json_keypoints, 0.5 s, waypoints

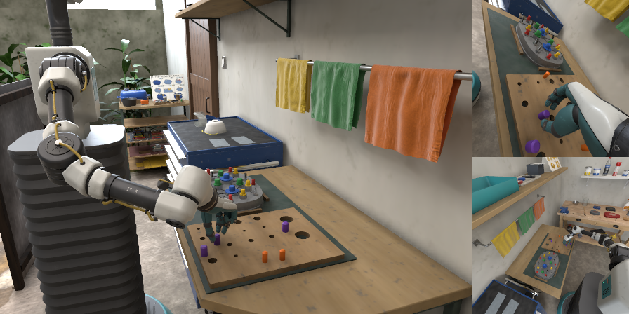R 387 -495 53, 5 5 -100, 69 72 7, 27, tips 15 25 125, 24 68 126, 6 68 125, -10 40 66, -21 39 59. Base. Camera 234 -1315 535, 24 92 -31, 97 -25 -2
{"arm": {"points": [381.3, -501.0, 172.5, 370.5, -512.1, 51.1, 403.1, -477.7, 54.4], "thumb": [14.9, 25.2, 124.8], "index": [23.9, 67.6, 125.6], "middle": [6.3, 67.7, 125.2], "ring": [-9.6, 40.5, 65.6], "little": [-21.2, 39.4, 59.4]}, "base": [0.0, 0.0, 0.000]}

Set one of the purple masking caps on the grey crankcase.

{"arm": {"points": [380.6, -501.0, 165.9, 379.2, -502.3, 45.5, 392.9, -487.8, 46.8], "thumb": [14.9, 36.5, 124.8], "index": [23.9, 56.7, 125.7], "middle": [6.3, 58.7, 125.3], "ring": [-10.5, 41.0, 65.1], "little": [-21.0, 39.5, 59.4]}, "base": [0.0, 0.4, 0.000]}
